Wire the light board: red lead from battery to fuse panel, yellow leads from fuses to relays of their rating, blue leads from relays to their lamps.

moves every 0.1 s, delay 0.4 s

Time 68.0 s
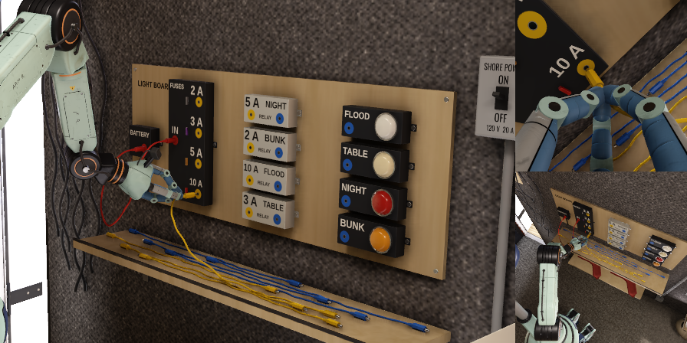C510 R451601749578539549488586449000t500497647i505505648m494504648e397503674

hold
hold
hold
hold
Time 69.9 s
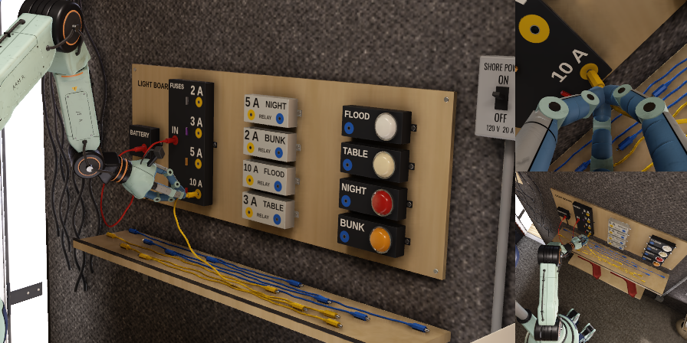C510 R453601751578540549488585449000t500498646i505505648m494505648e398504674

hold
R504500502
R501500499
R499501497
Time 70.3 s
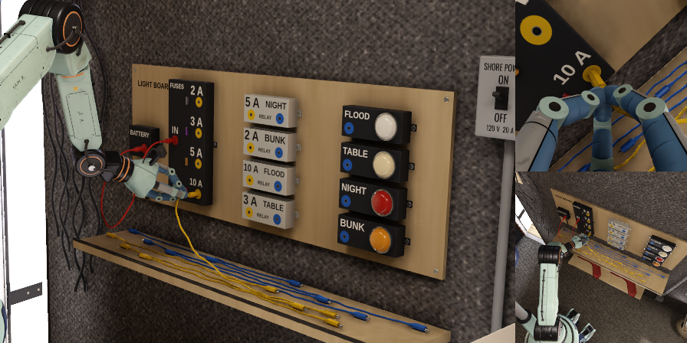C510 R454601752578540549488585449000t500498646i505506648m494505648e398504674

R498501497
R498500498m546473439
Ri455472438
hold
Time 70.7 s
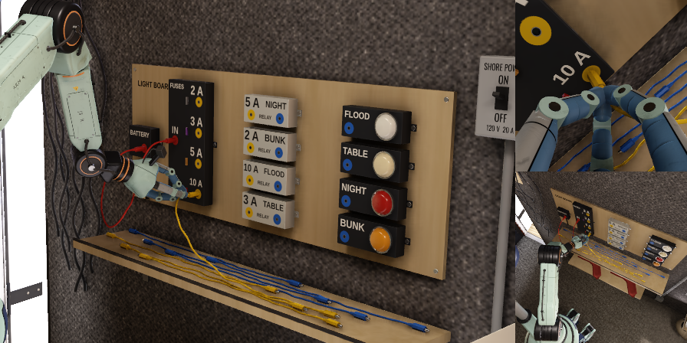C510 R454601751578540549488585449000t500498646i505505648m494505648e398504674

hold
hold
hold
hold
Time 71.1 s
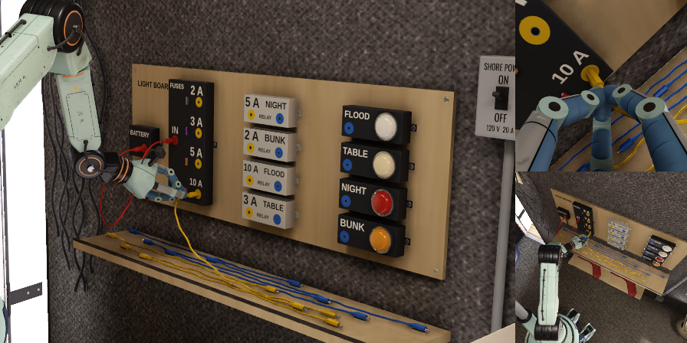C510 R453601751578539549489586450000t500498646i505505648m494504648e398504674

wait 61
R499500499t500538465i456472441m545473442
R500500500t500525479i466478464m535479464
R499500499t500503495i490492490m511493490
R496499497t500489500i507502498m494503498
R489496491t500490500i508504498m492505499
R483494485t500492501i509505500m492506500
R485490480501503500500i505503501m495503501
